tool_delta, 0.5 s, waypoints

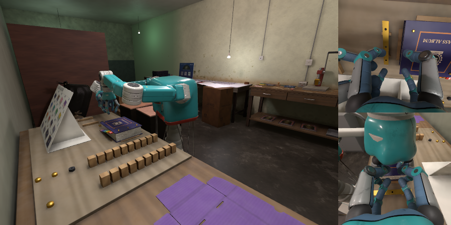R -402 255 1004, 55 42 -72, -75 63 -21, 28, tips 0 -20 123, 17 0 122, 0 21 124, -20 0 123. L -376 293 981, -2 100 4, 100 2 -1, 51, tips 0 31 123, 32 0 124, 0 -33 123, -31 0 123. Base. Camera 410, 0 30 95, 100 1 0

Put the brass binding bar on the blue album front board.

R501494514501497498506t500494502i540500503m500501499r500500500 L508499498497497504501i498500499m500499500r500500500 B500500500
